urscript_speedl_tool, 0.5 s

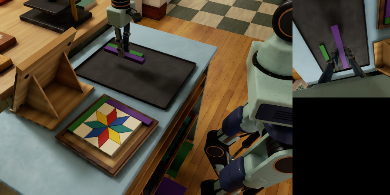R -87 592 877, -1 100 1, -51 0 -86, 23. Base. Camera 689, 0 70 72, 100 0 0

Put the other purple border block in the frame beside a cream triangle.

speedl(in_tool([0.105, 0.260, 0.000, 0.00, -0.01, 0.03]), a=5)
rq_move(222)
set_base([0.000, 0.000, 0.000])
